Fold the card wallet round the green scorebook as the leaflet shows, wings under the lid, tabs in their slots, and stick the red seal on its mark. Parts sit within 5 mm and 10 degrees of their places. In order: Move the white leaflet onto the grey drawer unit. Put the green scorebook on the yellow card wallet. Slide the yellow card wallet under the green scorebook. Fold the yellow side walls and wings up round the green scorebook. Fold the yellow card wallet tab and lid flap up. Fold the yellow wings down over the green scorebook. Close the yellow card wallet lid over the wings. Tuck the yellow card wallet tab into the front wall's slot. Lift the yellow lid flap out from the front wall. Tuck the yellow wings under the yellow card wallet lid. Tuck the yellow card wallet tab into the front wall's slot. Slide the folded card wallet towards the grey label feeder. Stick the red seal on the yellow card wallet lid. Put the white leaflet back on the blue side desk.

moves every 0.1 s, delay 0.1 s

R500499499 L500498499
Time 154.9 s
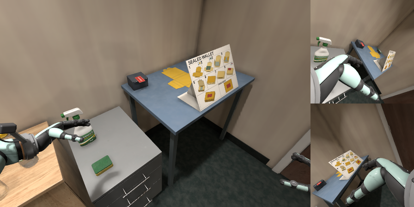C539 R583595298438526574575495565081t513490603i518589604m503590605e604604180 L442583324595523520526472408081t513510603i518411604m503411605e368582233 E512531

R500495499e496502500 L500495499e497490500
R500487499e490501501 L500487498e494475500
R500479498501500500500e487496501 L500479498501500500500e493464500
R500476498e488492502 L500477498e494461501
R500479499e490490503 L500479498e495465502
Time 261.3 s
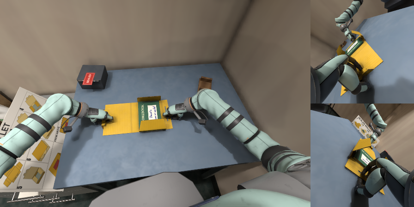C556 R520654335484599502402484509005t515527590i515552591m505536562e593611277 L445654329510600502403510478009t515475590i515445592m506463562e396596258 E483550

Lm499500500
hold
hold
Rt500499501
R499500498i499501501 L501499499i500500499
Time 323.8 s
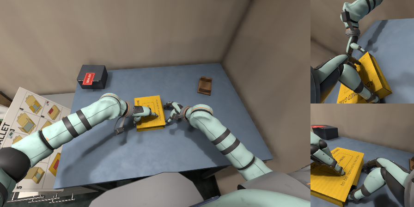C556 R514648337444582496499504600071t514497604i518581606m504580605e586619258 L492644328515598508407517468063t513513602i513411603m505463562e411597270 E483550

Lt496489502i501511503
Ri503498500 Li501512503
Li502513503
Rt505497499 L502500499i502515503
hold
Rt504498499 Li502514503
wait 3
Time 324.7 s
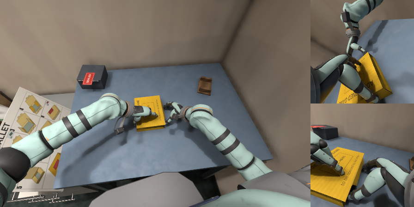C556 R514648337444582496499504600071t513497604i518581605m504580605e586619258 L492644328515598508407517468063t513514602i513413604m505463562e411597270 E483550

Rt504499500
hold
Ri502498501 Lt496488502
hold
Rt504499501 Lt496487503
Li502513503
Ri503497500
Rt503499500 Lt497486503
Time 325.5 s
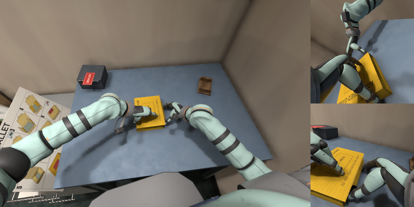C556 R514648337443582496499504600071t513497605i517581606m504580605e586619258 L493644328515598508407517468063t512514601i513414604m505463562e411597270 E483550

Ri504497500
hold
Rt503500500
Ri504498501
Lt497487503
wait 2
Lt497487503
Rt502500499
Lt497487503
hold
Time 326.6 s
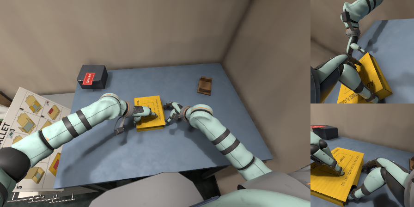C556 R514648337443582496499504600071t513497604i517581605m504580605e586619258 L492644328515598508407517468063t512514602i513414604m505463562e411597270 E483550

Ri504497500 Lt497488502
Lt497489502
hold
Ri505497501 Lt498491501
Rt503501501 Lt497492501
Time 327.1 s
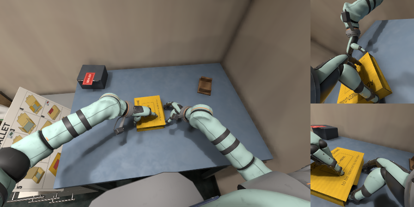C556 R514648337444582496499504600071t512498604i517581605m504580605e586619258 L492644328515598508407517468062t512513602i513414604m505463562e411597270 E483550

hold
Lt495492501
hold
Ri504496501 Lt496492501
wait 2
Ri503496500
Lt496491502
hold
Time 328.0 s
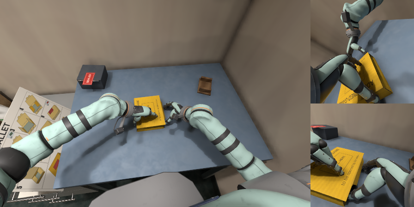C556 R514648337444582496499504600070t513498605i518580605m504580605e586619258 L492644328516598509407518468062t513513602i513414604m505463562e411597270 E483550

hold
Ri503497501
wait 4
Lt496491501
hold
Rt504500500
hold
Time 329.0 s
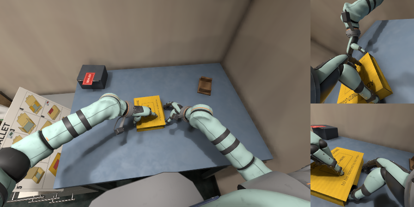C556 R514648337443582496499504600070t513498605i518581605m504580605e586619258 L493644328516598509407518468062t513514601i513415605m505463562e411597270 E483550

hold
Lt496491502
hold
hold
Rt503500500 Lt496490502
Lt496489502
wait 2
Lt495489502
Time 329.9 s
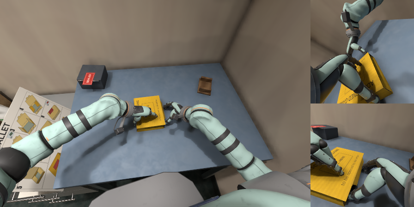C556 R514648337444582496499504600070t513498604i518581605m504580605e586619258 L493644328515598508407517467062t512514602i513415605m505463562e411597269 E483550

Ri503497500
hold
hold
hold
Ri503497501
hold
hold
Lt496488503
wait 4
Lt497488502
Rt503500501
Lt498489502
Lt498491502
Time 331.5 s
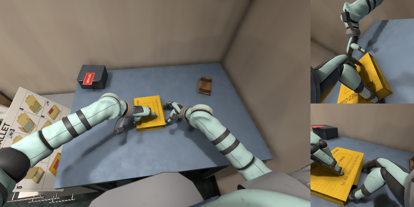C556 R514648337444582496499504600070t512498605i518581605m504580605e586619258 L492644328515598508407517468061t512513602i513414604m505463562e411597270 E483550

Rt503500500
Lt497492501
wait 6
Lt498492501
Rt502500500 Li501511502
hold
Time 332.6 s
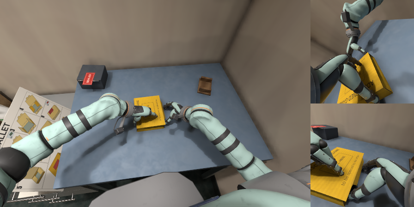C556 R514648337443582496499504600070t512498605i518581605m504580605e586619258 L492644328515598509407517468061t512513602i513415605m505463562e411597270 E483550

hold
hold
Ri503496501
Lt497491502
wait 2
Lt497490502
hold
R498497498502503501500 Lt497489502
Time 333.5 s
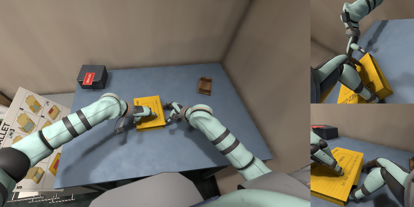C556 R514648337443582496499504600070t512498605i518581606m504580605e586619258 L493644328515598508407517468062t513514601i513415605m505463562e411597270 E483550

R500497497503508500500t503499500 L502501499500500500500
R501496496506510500500e487507479 L501500499500500498500
R501495496509510500500t504500499e486507475 L501498499500501497500
R499495496512506499500i502499500e489505478 L501497499501501495500t500491502
R497495497513501499500t506500500i499501500 L500497499501500494500t502492502
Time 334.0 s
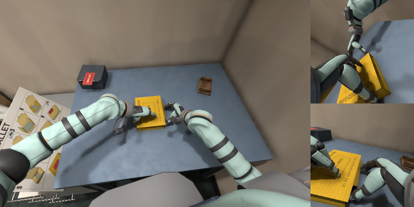C556 R515647337444582512513494599069t509498604i520577606m504580605e581622248 L493644328519598509408521468055t508511602i514422606m505463562e410598268 E483550

R497496498510498499500i498503499 L500497499501500496500t504493502
Rt508500501i497503499 Lt505494502
Rt509500501 L502498499i500501500
Rt509501501 Lt505495501i499500500
Rt510501501 Lt506496500
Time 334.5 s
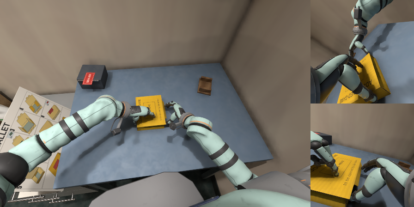C556 R515645336445581520511484598071t509497604i518581605m504580605e582621246 L492643328524597510408526469054t509510602i514425606m505463562e410599267 E483550

Li499499500
Lt506496501
Rt510501500 Lt507495502i500498500
Rt511501500
Li500498500
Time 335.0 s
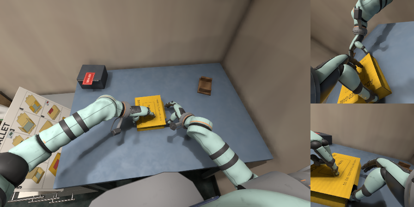C556 R515645336445581519510484598071t510497604i517581605m504580605e582621246 L492643328524597510408526469056t513512602i513423606m505463562e410599267 E483550

Rt511502501 Lt504494501
Li500498500
Rt512502501 Lt503494501i500498499
Lt504495501i500498499
Li500497499
Lt503495501
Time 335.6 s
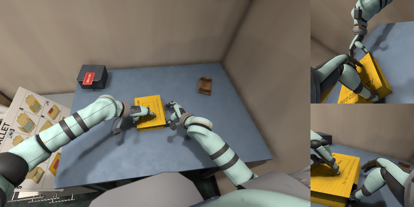C556 R515645336445581519510484598071t511498604i517581605m504580605e582621247 L492643328523597510408525469058t514512602i513419606m505463562e410599267 E483550

R497499499t512502500
hold
Rt513502500 Lt502495501i500501500
hold
Rt513502501
hold
Rt513502501 Li500501500
Li500502501
Rt513502500
Li500502501
hold
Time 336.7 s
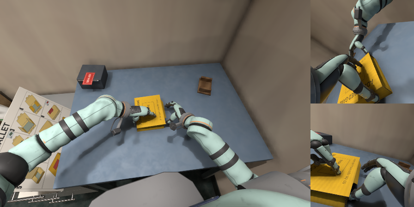C556 R515646336445581519510483598070t511498605i517581605m504580605e582621246 L492643328523597510408525469058t513512602i513420606m505463562e410599267 E483550

hold
Rt514502500 Li500501500
Li500500499
hold
Li501499500
hold
hold
Li500501500
Rt514501500
Lt502494501
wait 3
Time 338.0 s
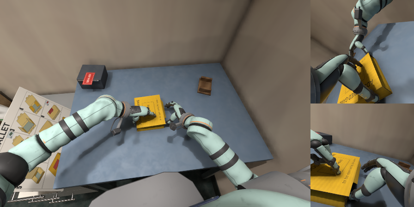C556 R515646336445582520510483598070t512498604i517581605m504580605e582621246 L492643328523597510408525469058t512512602i513420605m505463562e410599267 E483550

hold
Lt503494501i500501500
hold
Lt504494501
Li500502501
hold
Lt504495501
Rt513500500
hold
Li501500500
hold
Li500499500
Li500499499
Li500499499
Li500498499
hold
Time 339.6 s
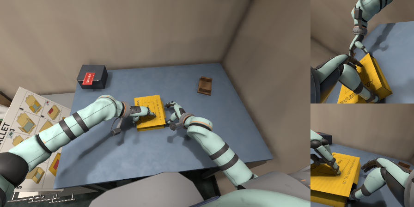C556 R515646336445581520510483598070t512498604i517581605m504580605e582621246 L492644328523597510408525469058t513512602i513419605m505463562e410599267 E483550

Li499500500
Li500501500
Lt504494501
Li500502501
Li500502501
Li500503501
hold
hold
hold
Li500501500
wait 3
Li500500499
Rt512500500 Li500500499
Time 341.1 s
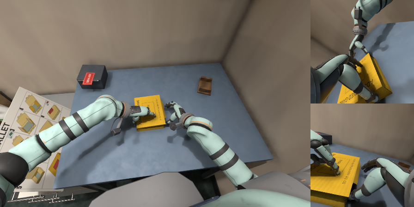C556 R515646336445582520510483598070t512498604i517581605m504580605e582621246 L492644328523597510408525469057t513512602i513421606m505463562e410599267 E483550

Li500500501
Li500501501
hold
Lt504494501
Li500500499
Lt504493501
hold
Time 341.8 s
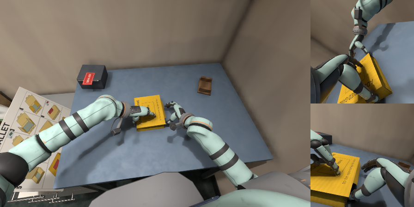C556 R515646336445582520510483598070t512498604i517581605m504580605e582621246 L492644328523597510408525469057t513512602i513420605m505463562e410599267 E483550

hold
Li500501501
Li500502501
Li500503501
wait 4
Li500501500
hold
Lt503493502
hold
hold
Lt504492502
hold
Li501500500
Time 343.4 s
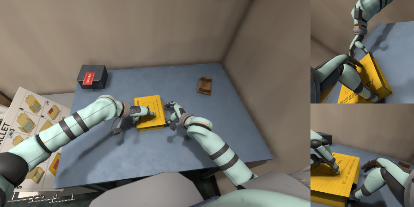C556 R515646336445582520510483598070t512498604i517581605m504580605e582621246 L492643328523597510408525469057t513512602i514421606m505463562e410599267 E483550

Lt503493501
Lt503494500
hold
Lt505495500i499500500
Lt505494501
hold
Lt503493502i500501500
hold
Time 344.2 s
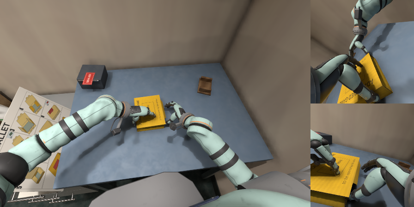C556 R515646336445582520510483598070t512498604i517581605m504580605e582621246 L492643328523597510408525469057t514512602i513422606m505463562e410599267 E483550

L503498499500499499500t503492502
hold
hold
Lt503493501
hold
Lt503494501
hold
Li500501501
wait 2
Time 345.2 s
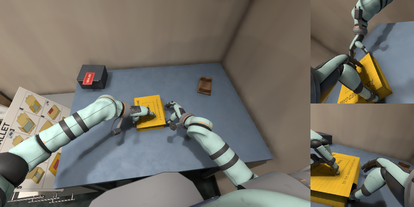C556 R515646336446582520510483598070t512498604i517581605m504580605e582621246 L492643328524597510409525469057t513512602i513422606m505463562e410599267 E483550

Li500501500
Li500500499
Li500498499
hold
hold
hold
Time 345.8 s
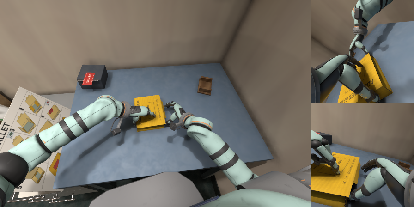C556 R515646336445582520510483598070t512498604i517581605m504580605e582621246 L492643328524597510409525469057t513512602i513421606m505463562e410599267 E483550

hold
R496500500498500501500
R496500500495497500500
R496500500496496500500t512501500
R496499500498497500500 Li500501500
R496499499498497500500
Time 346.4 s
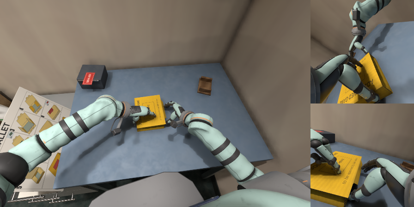C556 R515646336445583512504488599070t512498604i517581605m504580605e586620251 L492643328524597510409525469057t513512602i513421606m505463562e410599267 E483550

R496499499498497500500 L502498498
R495499500499498500500
R496499500499498500500
Ri501499500 Li500494500
Li500491499
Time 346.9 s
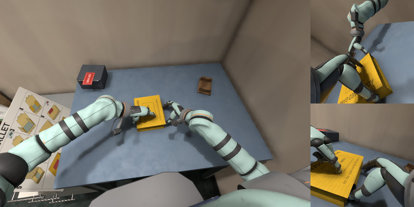C556 R514646337446584507498491600070t512498604i517581605m504580605e588619255 L492643328524597510409525468058t514512602i513419606m505463562e410599267 E483550

Ri501499501 Li500492498
hold
hold
hold
Ri501500500
hold
